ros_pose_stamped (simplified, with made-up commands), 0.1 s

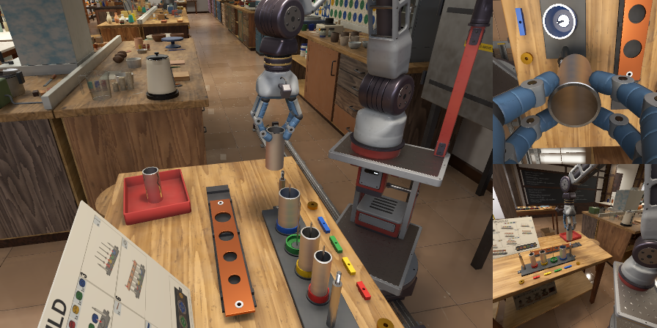R 713 -139 260, 0 0 -100, 70 -72 0, 25, tips 19 -21 146, 18 20 146, -18 21 146, -18 -22 146. Base. Camera 1343 219 572, -71 -51 -48, -57 82 -2
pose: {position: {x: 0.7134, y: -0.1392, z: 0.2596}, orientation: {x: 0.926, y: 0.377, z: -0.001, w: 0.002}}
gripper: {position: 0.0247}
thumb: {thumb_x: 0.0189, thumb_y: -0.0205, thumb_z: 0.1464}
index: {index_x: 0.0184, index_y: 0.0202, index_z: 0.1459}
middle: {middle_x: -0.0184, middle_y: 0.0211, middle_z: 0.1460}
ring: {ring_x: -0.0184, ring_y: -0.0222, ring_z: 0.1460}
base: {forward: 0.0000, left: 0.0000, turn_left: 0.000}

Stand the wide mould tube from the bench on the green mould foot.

pose: {position: {x: 0.7426, y: -0.0995, z: 0.2666}, orientation: {x: 0.926, y: 0.377, z: 0.000, w: 0.000}}
gripper: {position: 0.0102}
thumb: {thumb_x: 0.0181, thumb_y: -0.0099, thumb_z: 0.1429}
index: {index_x: 0.0184, index_y: 0.0052, index_z: 0.1409}
middle: {middle_x: -0.0184, middle_y: 0.0061, middle_z: 0.1410}
ring: {ring_x: -0.0184, ring_y: -0.0076, ring_z: 0.1416}
base: {forward: -0.0001, left: 0.0000, turn_left: 0.000}
